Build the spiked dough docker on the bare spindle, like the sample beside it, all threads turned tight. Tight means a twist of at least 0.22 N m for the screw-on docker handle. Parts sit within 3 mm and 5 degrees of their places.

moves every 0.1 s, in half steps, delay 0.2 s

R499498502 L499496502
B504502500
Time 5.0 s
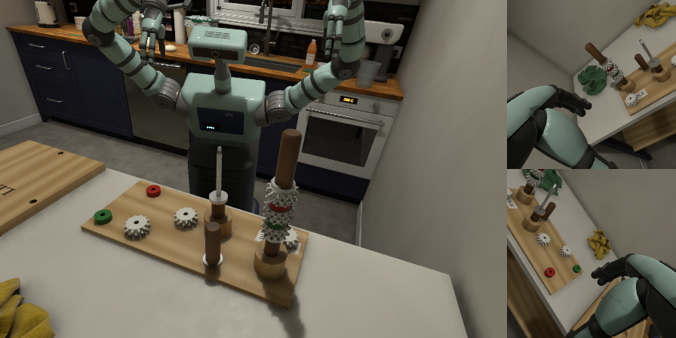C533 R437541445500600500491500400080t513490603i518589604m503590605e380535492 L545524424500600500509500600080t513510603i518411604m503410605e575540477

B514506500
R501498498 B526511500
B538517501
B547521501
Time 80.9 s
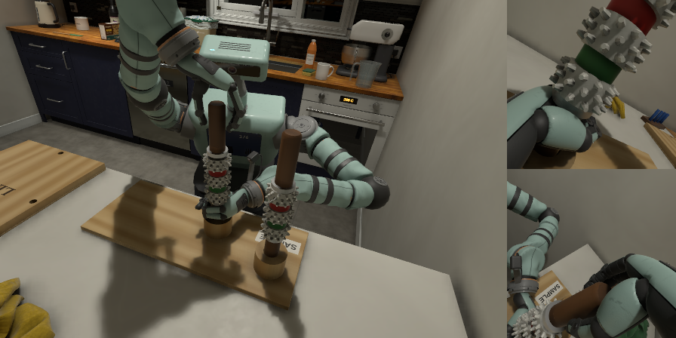C533 R488547362502600504598499483037t512515604i518564606m503564606e442552412 L476599366402516508508500600000t518449590i519468564m505473562e591608402

hold
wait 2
R497500505
hold
hold
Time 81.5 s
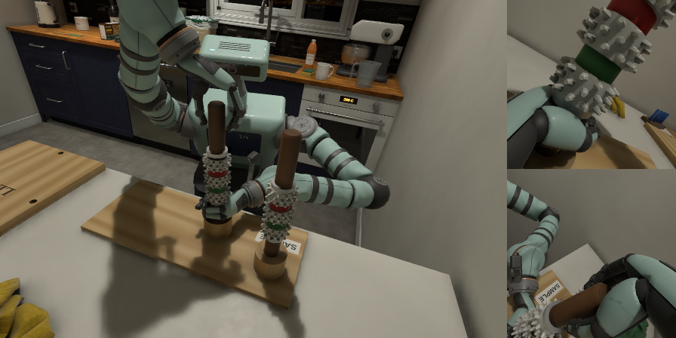C533 R488547362502600503598499483037t512515604i518564606m503564606e441552411 L476600366402516508508500600000t518449590i519468564m505473562e591608402

hold
Rt500506500i500494500m500494500
hold
Ri500494500m500494500
Rt501500500i500498500m500498500
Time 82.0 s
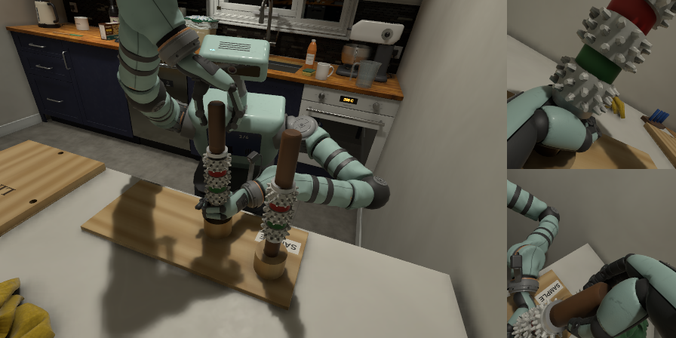C533 R487547362502600503598499482031t512517604i518561606m503561606e441553411 L476600366402516508508500600000t518449590i519468564m505473562e591608402

Rt501507499i500495499m500498499
Rt501512497i500492497m500497498
R497498505500512500500t501509498i500494498m500498499
R497498505501532502500t501511497i500492498m500497499
R497498505501558502500t501512497i499491498m501496499
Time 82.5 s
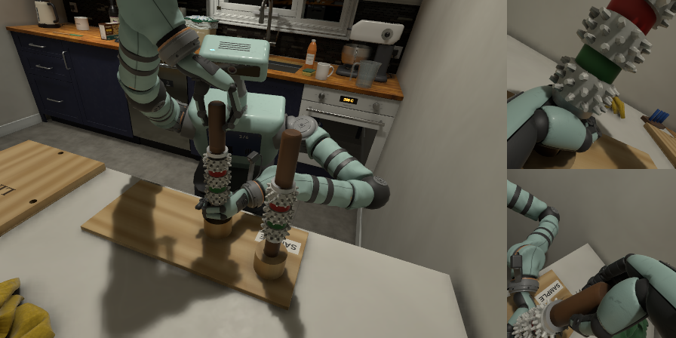C533 R487547362502600503598499482024t513520604i518557605m503557605e441553411 L476600366402516508508500600000t518449590i519468564m505473562e591608402

R499498504501584502500t502515497i499489498m501495499
R499498502503600503500t503516496i499489497
R499498502503604503500t504518495i499488496m500494498e488478514
R501498502501604504500t504519494i499487496
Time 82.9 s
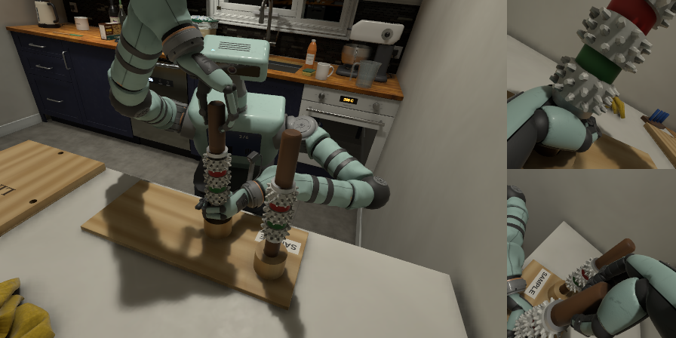C533 R487548363501600503582501443023t511521604i518557605m504556605e431555409 L476600366402516508508500600000t518449590i519468564m505473562e591608402

R501498502501604504500t504518495i499488497
R499498502501606504500m500495499
R499498502501606504500
R499498502501592502500t503516496i499489497m500496499
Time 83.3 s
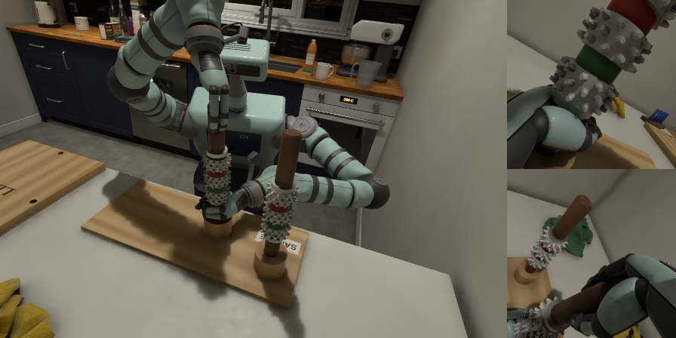C533 R487548362501600504516504401023t512521604i518557605m503556605e432547415 L476600366402516508508500600000t518449590i519468564m505473562e591608402

R499498502501568502500t503514496i499490497
R499498502499542502500t503513497i499491498m500497499
R499498504498518501500t503512497i499492498
R499498504500504500500t502511498
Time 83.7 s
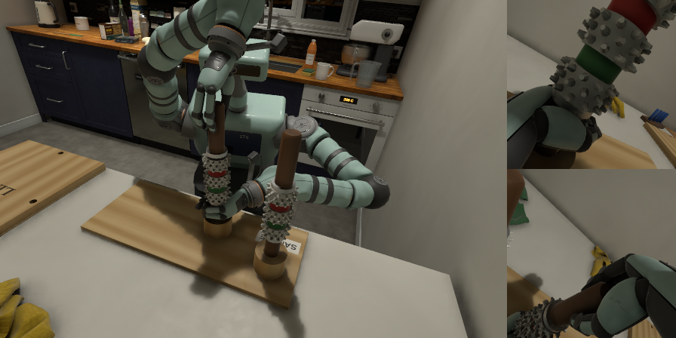C533 R487548362502600504450505414023t512521604i518557605m503556605e447539423 L476600366402516508508500600000t518449590i519468564m505473562e591608402

Rm501498499
Ri499492498
R499498502500498500500t501505499i500496499m500499500
R499498502500494500500t500500499i501500500m499500500
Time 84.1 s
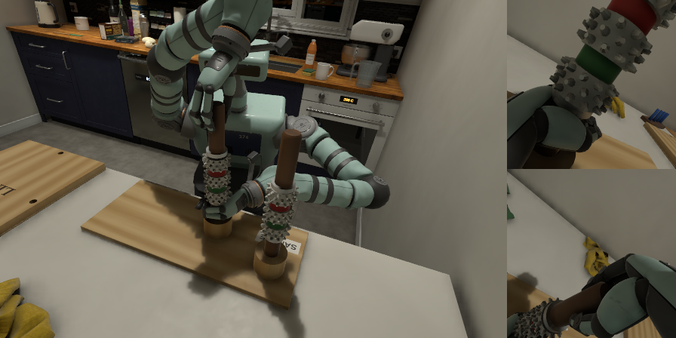C533 R487548362502600504443504418023t512520604i518557606m503556605e450538424 L476600366402516508508500600000t518449590i519468564m505473562e591608402

R499498502500480500500t500499500i500501500m499501500
R497498505499458498500t500499500i500502500m500502500
R497498505499434496500t500498500i500502500m500503500
R499498502499414496500t500498500i500503500m500503500e426544456
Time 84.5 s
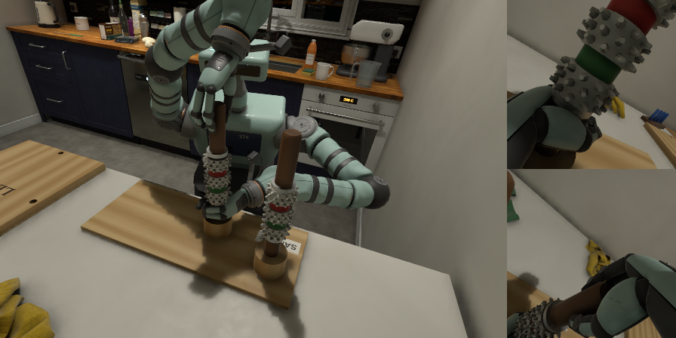C533 R487548362501600504449504414026t513519604i518558606m503557605e448539423 L476600366402516508508500600000t518449590i519468564m505473562e591608402

R499498502499404496500t500496500i500505500m500506500
R499498502498400494500
R499496502498400494500m501503500
R499496502499400496500
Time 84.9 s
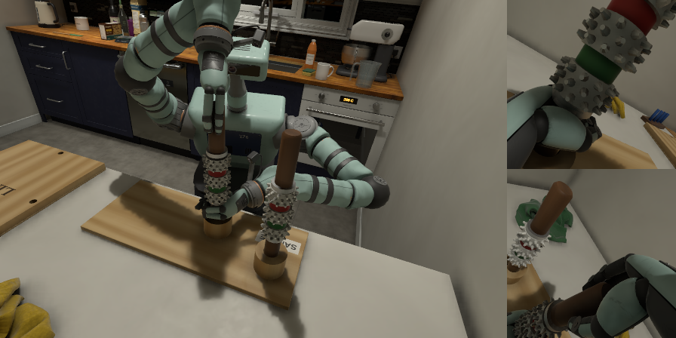C533 R487548363501600504508504400032t512516604i518562606m503561605e433546415 L476600366402516508508500600000t518449590i519468564m505473562e591608402

R501498504499400496500
R501500504499400496500
R501500502499412498500
R501498502499432498500
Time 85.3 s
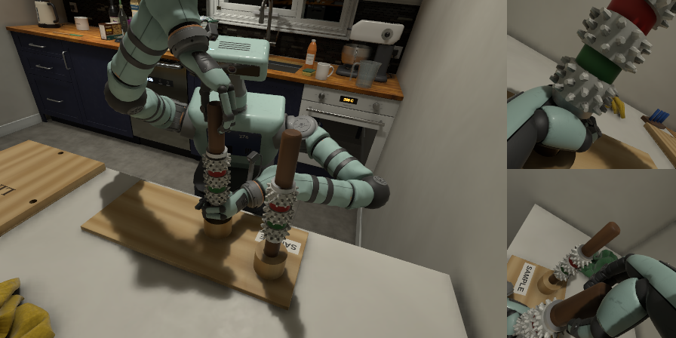C533 R487547363502600503581500442037t512514604i518564606m504564605e432556409 L476600366402517508508500600000t518449590i519468564m505473562e591608402

R501498504499458498500
R500500506498484501500
hold
hold
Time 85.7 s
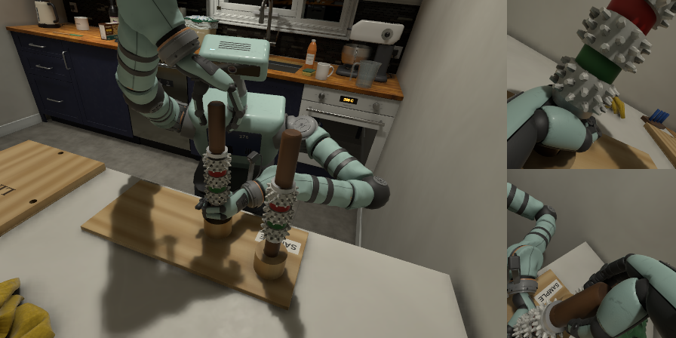C533 R488547362502600504598498482037t512514604i518564606m504564605e440553411 L476600366402516508508500600000t518449590i519468564m505473562e591608402

hold
R499496504500500500500t500506500i500494500m500495500
hold
Ri500493500m500495500
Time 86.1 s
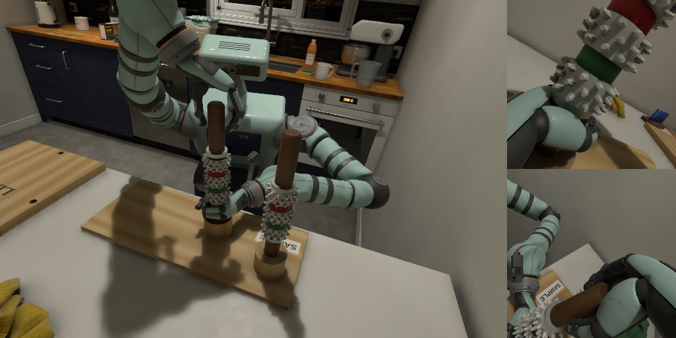C533 R487548363502600503598499483037t512514604i518564606m504564605e440553411 L476600366402516508508500600000t518449590i519468564m505473562e591608402

Rt500504500m500495500
Rt501505499i499496499m500499500
Rt501511498i499492498m500498499
Rt501515496i499491497m500497498
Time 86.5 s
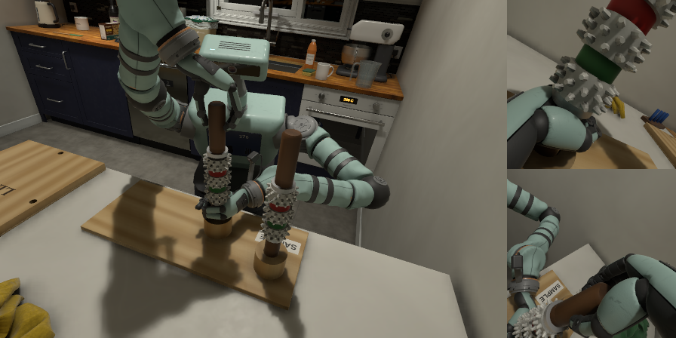C533 R487547362502600504599499483026t512519605i518558606m504558605e441552411 L476600366402516508508500600000t518449590i519468564m505473562e591608402

Ri500491497
R497498505500512500500t501515496i500488497m500495499
R497498505501532502500t502516496
R497498503501558502500i499487497
R499498502501584502500i499488497
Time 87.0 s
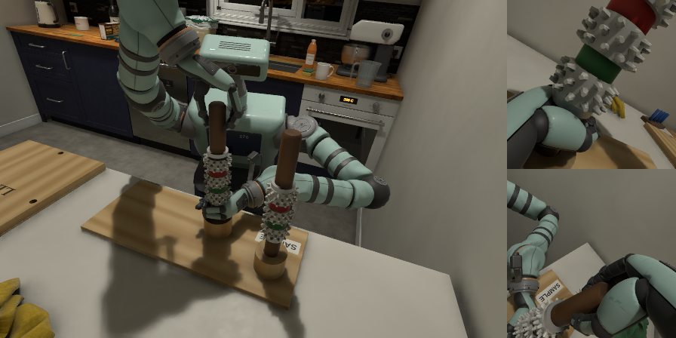C533 R487547363502600504598499479023t512521604i518557605m504557605e439553410 L476600366402516508508500600000t518449590i519468564m505473562e591607402

R499500502501600504500t503515496i499489497e467500502
R499500502501604504500
R501500502503604503500t503513497i499490497m500496499
R501498502503606503500t503512497i499491497m500497499
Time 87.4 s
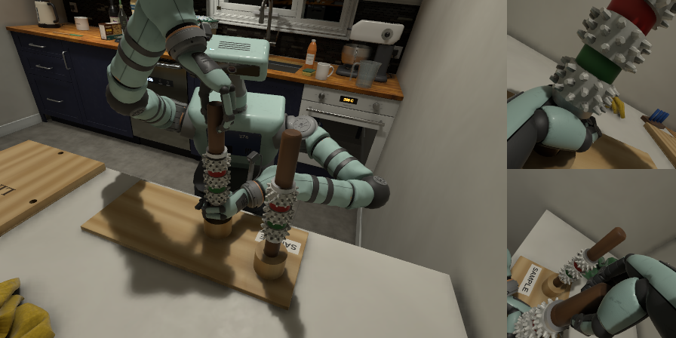C533 R487548363501600504562502421023t511521604i518556606m503557605e429553411 L476600366402516508508500600000t518449590i519468564m505473562e591607402

R499500502501606504500t503511498i499492498
R499500502501604504500
R499498502501592504500t503512497
R499498504499570504500
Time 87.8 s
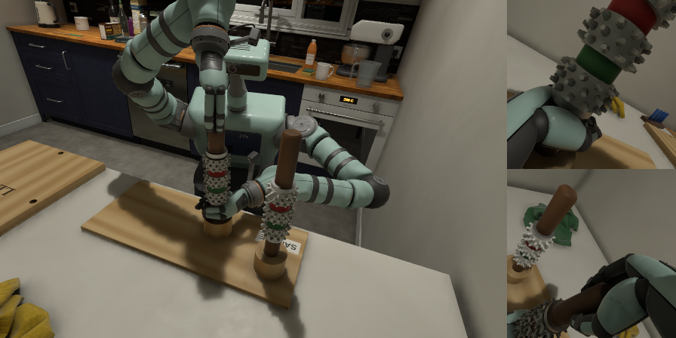C533 R487548362502600504495504400023t511521604i518556605m503556605e434544417 L476600366402516508508500600000t518449590i519468564m505473562e591607402

R499498504499544502500
R499498504500518500500
hold
hold
